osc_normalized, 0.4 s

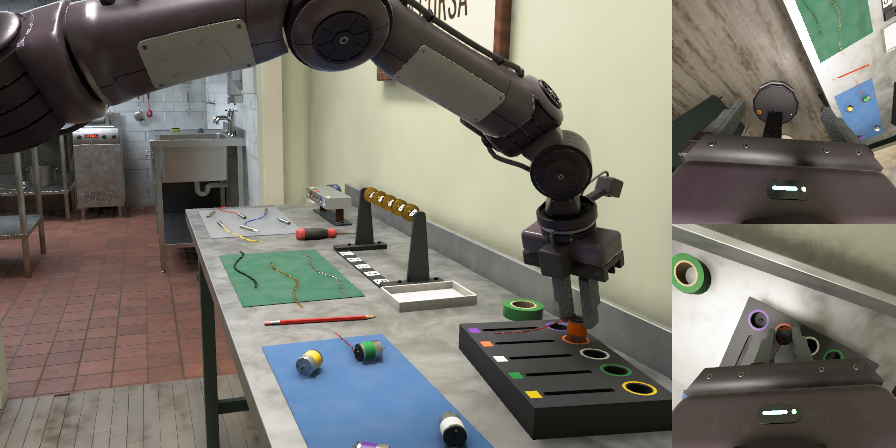R 483 -728 71, 27 -16 -95, -51 -86 0, 23. L 509 -54 395, 0 0 -100, 0 -100 0, 110. Camera -383 -708 353, 92 33 -20, 34 -94 0

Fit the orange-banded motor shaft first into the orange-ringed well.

[-0.002, -0.001, -0.111, 0.000, 0.000, 0.000, 1.00, -0.002, 0.002, 0.001, 0.000, 0.000, 0.000, -1.00]
